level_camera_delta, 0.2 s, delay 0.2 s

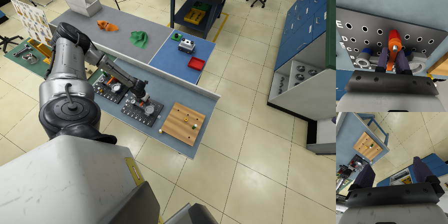R 411 229 35, 0 100 0, 54 0 -84, 94. L -179 741 376, 0 100 0, 89 0 -46, 22. Base. Head 57 69. Camera 794, 0 93 36, 100 0 0

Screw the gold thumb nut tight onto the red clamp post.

R500500500 L500494500500500500503 B500500500 E499500
